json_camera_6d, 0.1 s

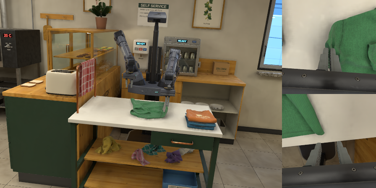R -109 -71 2258, -6 96 27, -99 -9 12, 34. L 202 85 1928, -7 99 8, -99 -8 14, 3. Base. Camera 1452, 6 -96 -27
{"right": {"position": [-0.109, -0.071, 2.258], "rotation": [-0.144, 0.258, -0.955, -0.988, -0.094, 0.123], "gripper": 0.034}, "left": {"position": [0.202, 0.085, 1.928], "rotation": [-0.144, 0.074, -0.987, -0.987, -0.083, 0.138], "gripper": 0.003}, "base": [0.000, 0.000, 0.000]}

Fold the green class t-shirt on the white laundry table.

{"right": {"position": [-0.109, -0.071, 2.258], "rotation": [-0.144, 0.258, -0.956, -0.988, -0.094, 0.123], "gripper": 0.034}, "left": {"position": [0.183, 0.072, 1.927], "rotation": [-0.160, 0.063, -0.985, -0.985, -0.076, 0.155], "gripper": 0.000}, "base": [0.000, 0.000, 0.000]}
